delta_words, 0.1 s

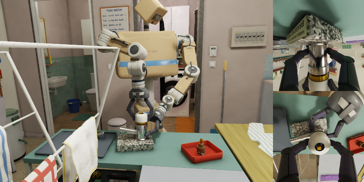R 11 309 845, 5 100 3, 99 -5 -14, 49, tips 0 -32 145, 0 34 146. L 16 387 847, -61 42 -67, 74 0 -67, 44, tips 0 29 145, 0 -31 146. Base. Camera 448, -1 21 98, 100 3 0

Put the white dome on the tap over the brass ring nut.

R right 0 close 15t500532488i500452479 L right 2 down 4 tipaway 0 close 15t500468486i500546478 B500500500
